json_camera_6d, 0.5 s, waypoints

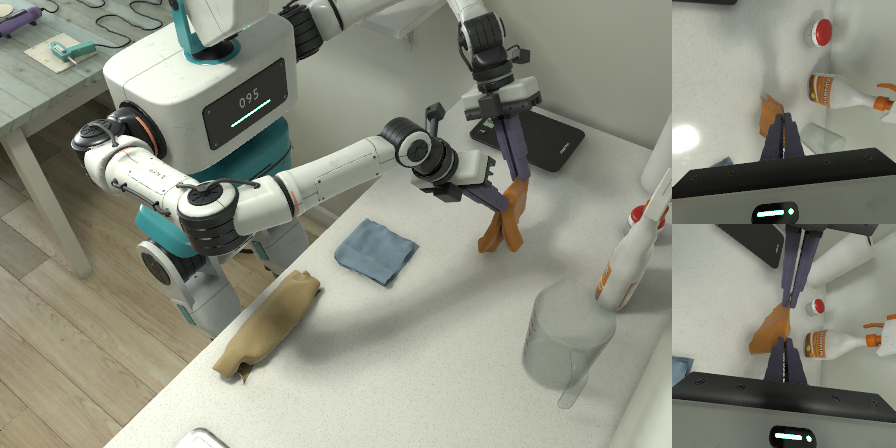R 284 -36 1075, 70 33 63, 68 -3 -74, 3. L 338 -93 1127, 33 90 27, 67 -2 -74, 4. Base. Camera 1837, -3 -68 -74
{"right": {"position": [0.284, -0.036, 1.075], "rotation": [0.225, -0.944, 0.241, 0.677, -0.026, -0.736], "gripper": 0.003}, "left": {"position": [0.338, -0.093, 1.127], "rotation": [0.664, -0.431, 0.611, 0.670, -0.021, -0.742], "gripper": 0.004}, "base": [0.000, 0.000, 0.000]}

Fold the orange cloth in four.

{"right": {"position": [0.286, -0.018, 1.084], "rotation": [0.226, -0.947, 0.229, 0.678, -0.017, -0.735], "gripper": 0.000}, "left": {"position": [0.340, -0.074, 1.136], "rotation": [0.660, -0.444, 0.606, 0.671, -0.014, -0.741], "gripper": 0.000}, "base": [0.000, 0.000, 0.000]}
